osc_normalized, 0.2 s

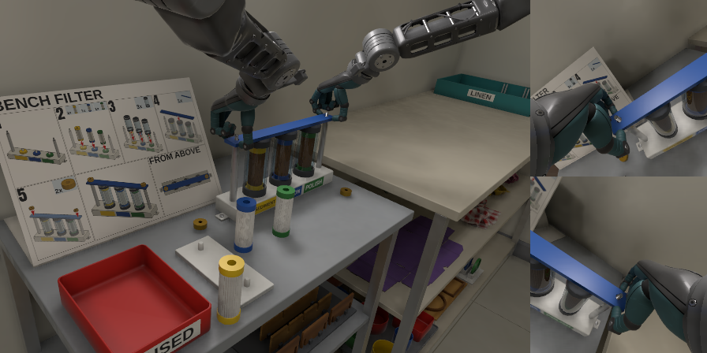R 261 -224 172, 1 0 -100, 100 0 1, 19, tips 16 22 107, 17 69 109, 6 44 74, -10 40 66. L 260 102 170, 0 -1 -100, -100 0 0, 19, tips 16 -22 108, 17 -70 109, 6 -43 74, -10 -40 66. Base. Camera -324 630 487, 61 -66 -44, -70 -71 9

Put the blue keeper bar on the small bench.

[0.000, 0.000, 0.000, 0.000, 0.000, 0.000, 0.91, -0.002, 0.027, -0.013, 0.004, -0.035, -0.015, 0.000, 0.000, -0.019, 0.000, 0.000, -0.019, 0.000, 0.000, 0.000, 0.000, 0.000, 0.000, 0.92, -0.002, -0.032, -0.013, 0.004, 0.035, -0.015, 0.000, 0.000, -0.014, 0.000, 0.000, -0.019, 0.000, 0.000, 0.000]
